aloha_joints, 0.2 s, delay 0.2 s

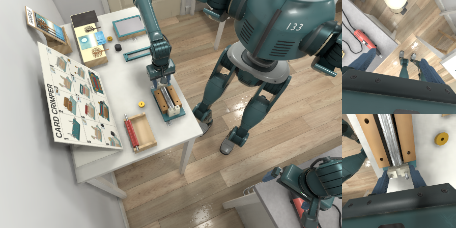R joints 103 69 -123 127 -99 70 -2, 343 -285 56, 0 0 -100, 86 -50 0, 50. L joints 98 53 -91 91 -85 96 -142, 498 299 202, 0 0 -100, 0 -100 0, 110. Torso joints 425. Base. Camera 761 78 832, -37 -27 -89, -61 79 1
[1.711, 0.930, -1.581, 1.583, -1.486, 1.669, -2.484, 1.00, 1.792, 1.205, -2.146, 2.209, -1.735, 1.229, -0.035, 0.45, 0.425, 0.000, 0.000, 0.000]

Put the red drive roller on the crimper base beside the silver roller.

[1.711, 0.930, -1.581, 1.583, -1.486, 1.669, -2.484, 1.00, 1.796, 1.208, -2.143, 2.211, -1.730, 1.234, -0.036, 0.55, 0.425, 0.000, 0.000, 0.000]
